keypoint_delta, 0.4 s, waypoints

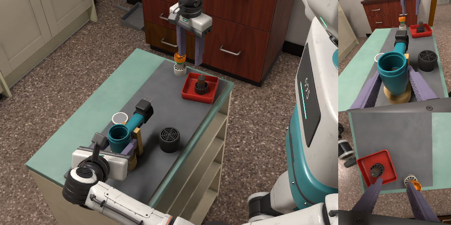R 42 819 956, 0 100 0, -72 1 69, 60. L -155 836 631, 20 53 83, 97 1 -24, 59. Base. Camera 1721, -2 75 66, 100 3 0

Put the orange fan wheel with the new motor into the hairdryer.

R469505547505500508491499492 L500500499491500502511501498 B500500500
